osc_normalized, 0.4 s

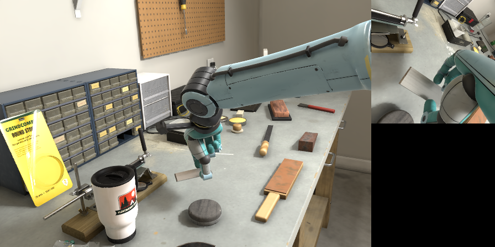R 872 316 70, -4 -13 -99, 100 -6 -3, 22, tips 20 28 128, 20 83 130, 8 52 85, -11 49 75, -25 47 68. Camera 209 499 441, 92 -20 -33, -24 -97 -6

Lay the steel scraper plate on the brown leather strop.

[0.048, -0.533, -0.020, 0.052, -0.013, 0.432, 0.88, 0.000, 0.000, 0.000, 0.000, 0.000, 0.000, 0.000, 0.000, 0.000, 0.000, 0.000, 0.000, 0.000, 0.000, 0.000]
